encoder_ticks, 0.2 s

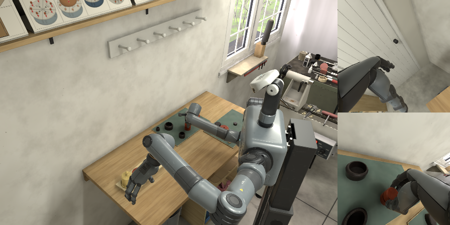R joints -3 13 9 107 -20 -90 64, 450 -474 936, 0 0 -100, 29 -96 0, 34, tips 19 22 123, 26 72 124, 6 71 124, -14 43 56. L joints 76 96 -59 113 -108 97 -92, 508 340 1230, 0 -1 -100, -56 -83 1, 96, tips 17 13 122, 29 -106 123, 6 -107 125, -18 -107 121. Torso joints 774. Camera 237 1042 2169, 18 -78 -60, -97 -24 2
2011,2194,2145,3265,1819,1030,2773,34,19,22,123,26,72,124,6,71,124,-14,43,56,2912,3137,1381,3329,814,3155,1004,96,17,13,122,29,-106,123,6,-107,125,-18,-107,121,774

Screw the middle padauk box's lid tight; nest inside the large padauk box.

1949,2247,2145,3323,1936,1115,2635,19,23,57,110,24,52,119,6,55,118,-13,43,57,2912,3140,1383,3333,816,3155,1006,96,17,13,122,29,-106,123,6,-107,125,-18,-107,121,774
